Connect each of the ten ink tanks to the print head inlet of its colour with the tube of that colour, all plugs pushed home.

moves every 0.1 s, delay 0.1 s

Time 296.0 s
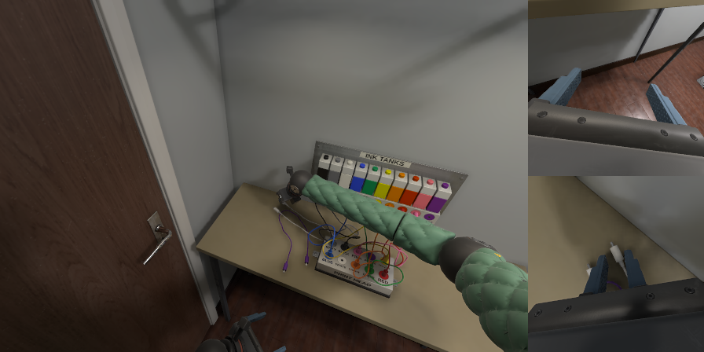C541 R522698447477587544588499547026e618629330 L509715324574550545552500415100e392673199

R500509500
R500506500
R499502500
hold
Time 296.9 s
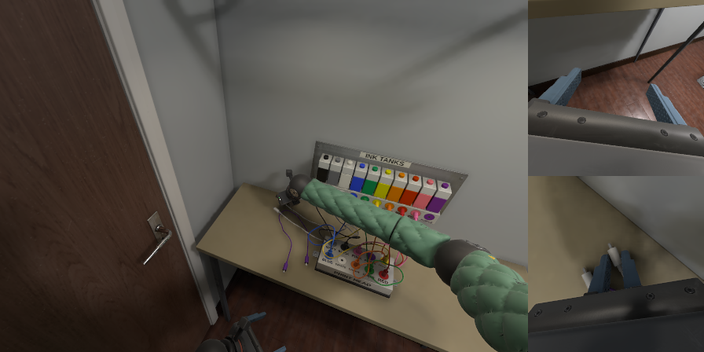C541 R522702448477587544588500547013e617631329 L509715324574550545552500415100e392673199

hold
hold
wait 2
R499486498e501494505
R498474496500501500500e504490506
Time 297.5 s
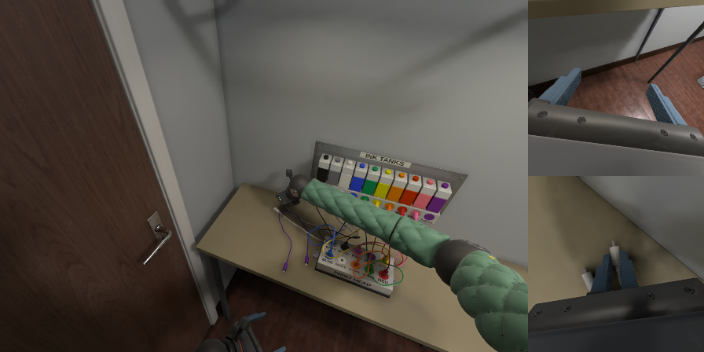C541 R522700447477587544588500547013e617630330 L509714324574550545552500415100e392673199

R496461496500503500500
R493454495500505500500
R490447495500507500500
R488445495500508500500
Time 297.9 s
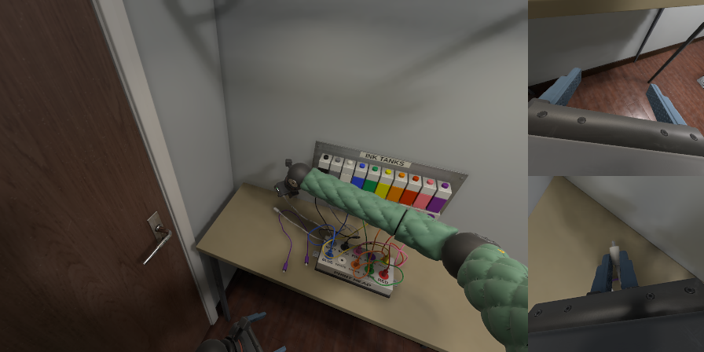C541 R519682446480587546591500541013e620625332 L509714324574550545552500415100e392673199

R486444495500509500500e495484514
R485445494500509499500
R485444493500508500500
R485445492500508500500
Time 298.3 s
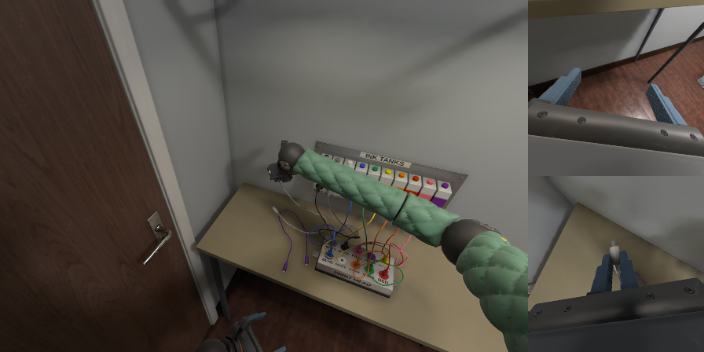C541 R514659443486587548596500529013e619619337 L509715324574550545552500415100e392673199

R486445491500508500500e489483516
R486445489500509500500e488481517
R488444488499509500500e488482516
R490444485499508500500e488483515
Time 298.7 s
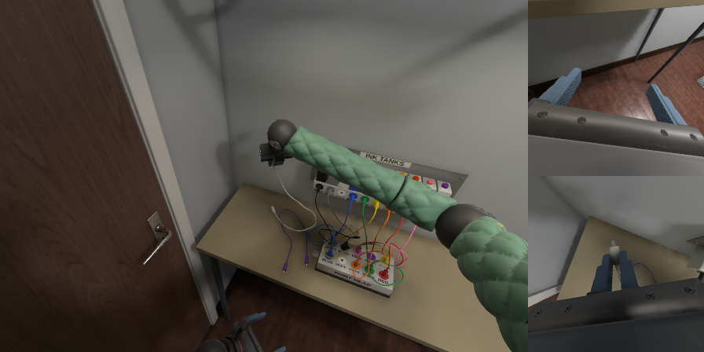C541 R508636439492587549599500517013e615612343 L509715324574550545552500415100e392673199

R495445481500508500500e493482513
R502449476500509500500e498483509
R516461471500509500500
R529477466499508500500
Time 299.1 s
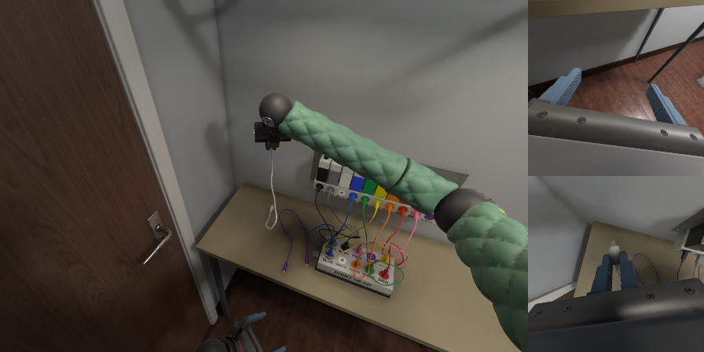C541 R509616430498587550600500504013e616605346 L509714324574550545552500415100e393673199

R541497467499508500500
R547513471499509500500
R547526477499509500500e536513471
R545531480499508499500e535512470
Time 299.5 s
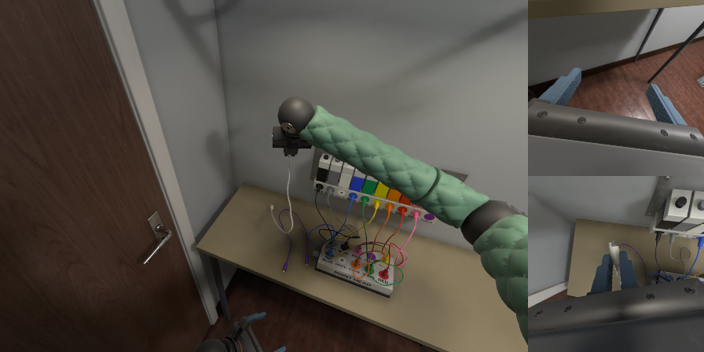C541 R527620418504587549600500492013e631609336 L509714324574550545552500415100e392673199

R543534483500508499500e531513470
R542536485500509500500e529514469
R540537488500509500500e526513469
R540538490499508500500e523511470
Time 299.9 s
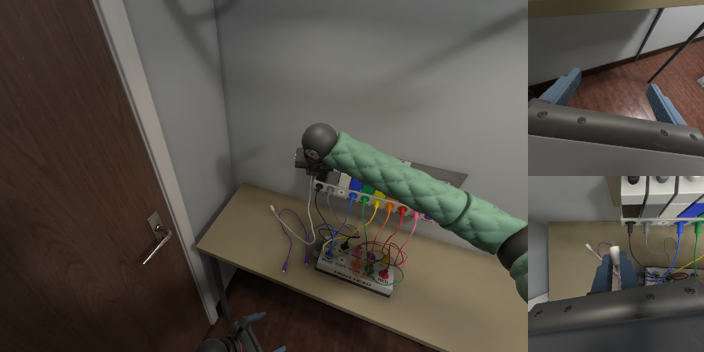C541 R545635413510587548598500479013e643614322 L509714324574550545552500415100e392673199

R539541492499508500500e521511471
R538541495500508500500e518511473
R534539498500508500500e513509478
R529534501500507500500
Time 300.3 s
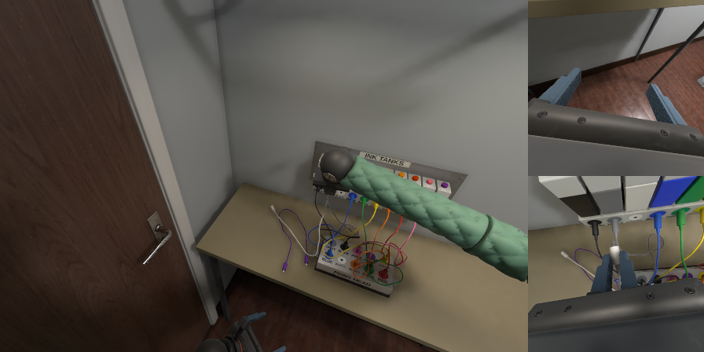C541 R561653411516588546595500468013e652618310 L509714324574550545552500415100e392673199

R522527503500506500500
R518522505500505500500
R511513506500503500500
R506506506500502500500
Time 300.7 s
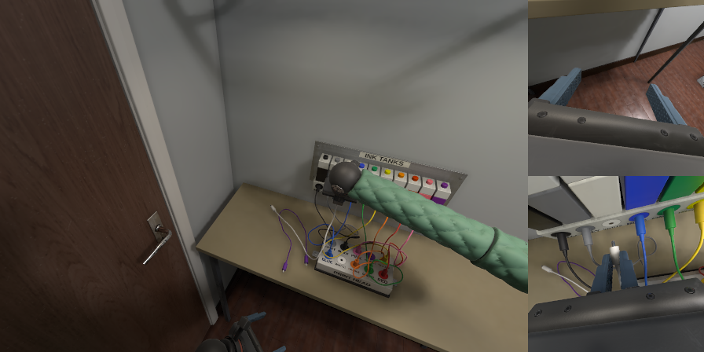C541 R569663413518588544592500461013e653621306 L508715324574550545552500415100e392673199

R502502504
hold
hold
hold
hold
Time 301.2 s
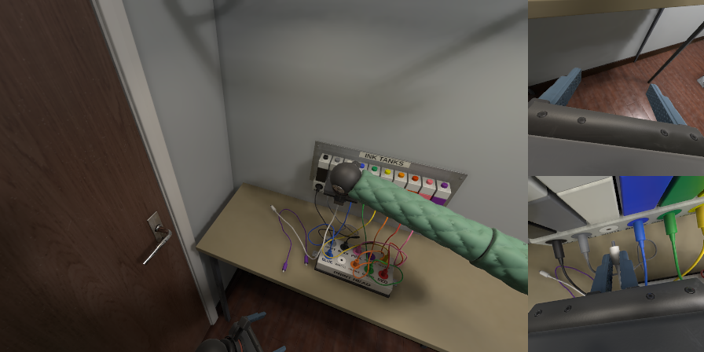C541 R570664414519588544592500460013e653621306 L509715324574550545552500415100e392673199

hold
R498497499
hold
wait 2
R501499504
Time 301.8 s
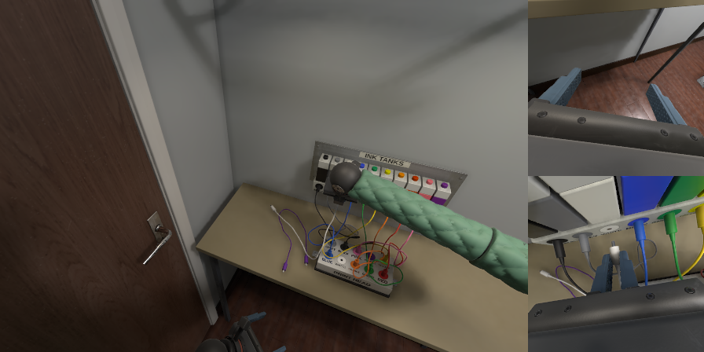C541 R570664414519588544592500460013e653621307 L509715324574550545552500415100e392673199

R502500509
R502499509
R502499506
R501498504
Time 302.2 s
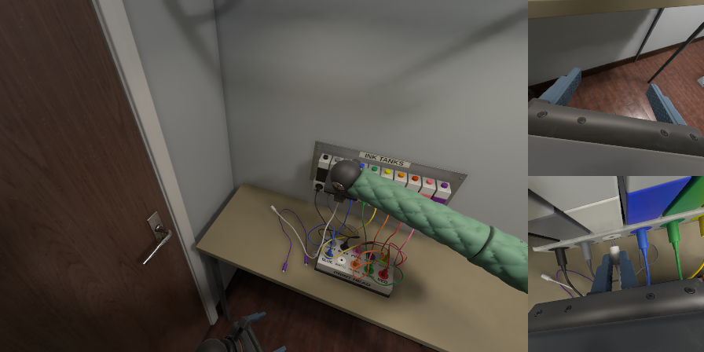C541 R571664418519588544592500460013e652621308 L509715324574550545552500415100e392673199

R501498505
R503498507502500499500
R504498509
R504498508502500499500
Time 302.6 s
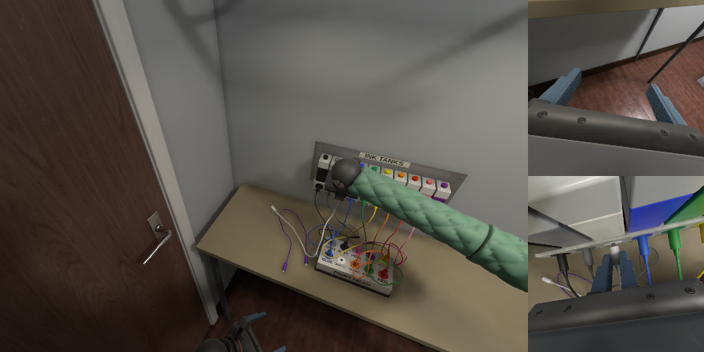C541 R572664420519588544592500461013e652621309 L509714325574550545552500415100e392673200

hold
hold
R504499507503500499500
R505499508504500498500e500497503
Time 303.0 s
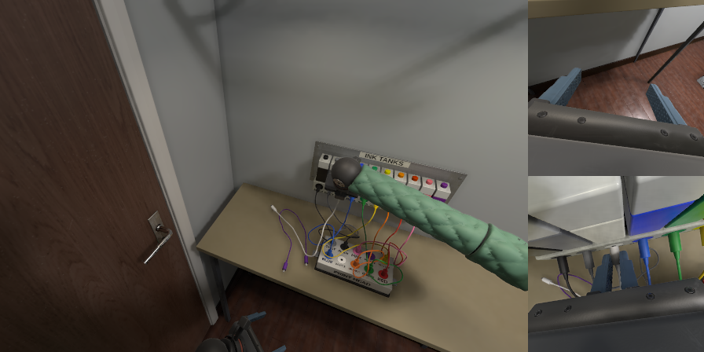C540 R572664422519588544592500461012e652621309 L509715325574550545552500415100e392673200

R505499508
R505499509
hold
R505499509
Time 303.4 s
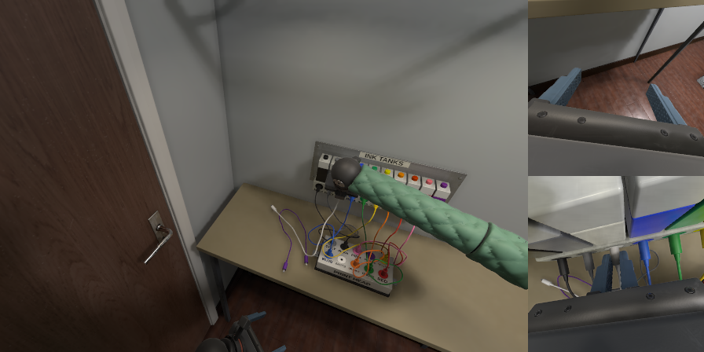C540 R573664423520587545592499461013e652620311 L509714325574550545552500415100e393673201

hold
hold
R503499503502501500500
R501499498500501500500
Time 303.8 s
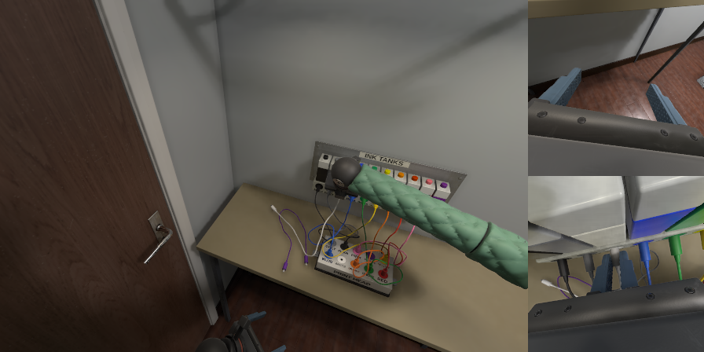C540 R573664423519587545592500461012e652620310 L509715325574550545552500415100e392673201

R500499497499500500500
R500499497499500500513
hold
R500499497
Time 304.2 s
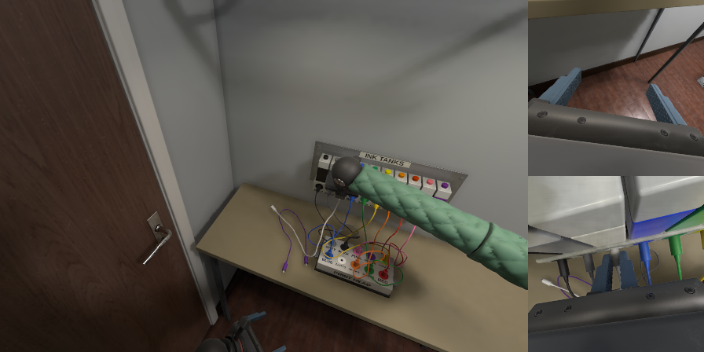C541 R572664421519588544592500461014e652620309 L509715324574550545552500415100e392673199

hold
R498497497
R496493494
R494487490
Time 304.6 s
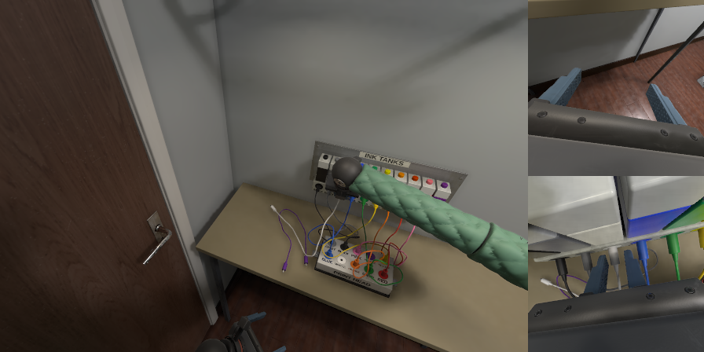C541 R572663420519588544592499460025e652620309 L508714324574550545552500415100e392673199

R492481489
R487478492501498500500
R475481498501493500500
R462488503502487499500e485499518
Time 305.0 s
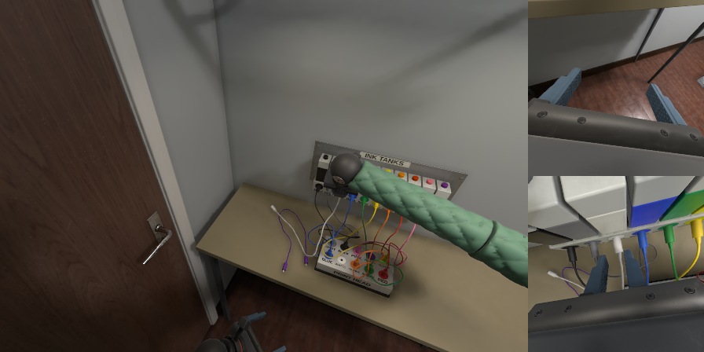C541 R566656417517588545594500465025e651619311 L508714324574550545552500415100e392673200

R452498508502483499500e481502520
R450507510502481499500e478505519
R450513511503481500500e477508517
R452518511503480500500e477509514
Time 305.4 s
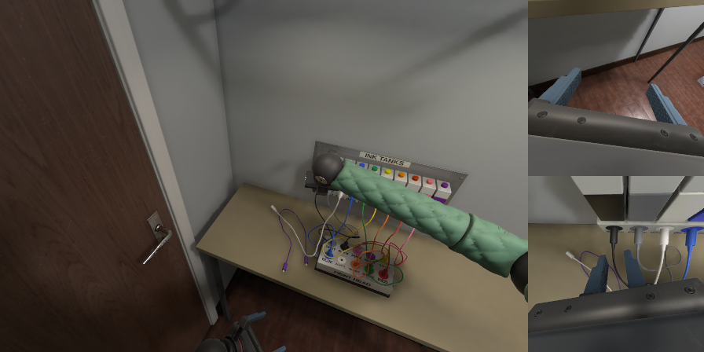C541 R549657421507586550599499487025e646619316 L509714324574550545552500415100e392673199

R454523511503479500500e477510513
R457526511503480501500e478510511
R459531510503480501500e479511509
R463533509503480501500e480510508
